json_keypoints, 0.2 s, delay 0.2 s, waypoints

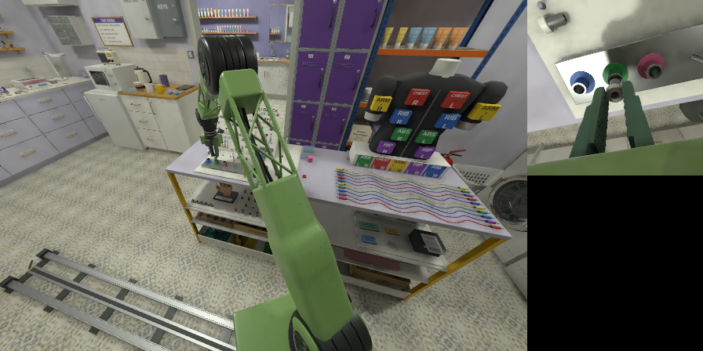R 920 211 923, 0 0 -100, -52 -86 0, 19. Base. Head -16 40. Camera 22 172 1495, 74 -21 -64, -27 -96 0
{"arm": {"points": [919.7, 211.4, 1043.4, 930.3, 228.1, 923.5, 910.2, 194.7, 923.4]}, "base": [0.0, 0.0, 0.000], "head": [-0.273, 0.697]}

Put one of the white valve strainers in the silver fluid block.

{"arm": {"points": [919.1, 211.5, 1038.1, 929.2, 227.4, 918.1, 910.0, 195.6, 918.1]}, "base": [-0.1, -0.3, 0.000], "head": [-0.287, 0.698]}
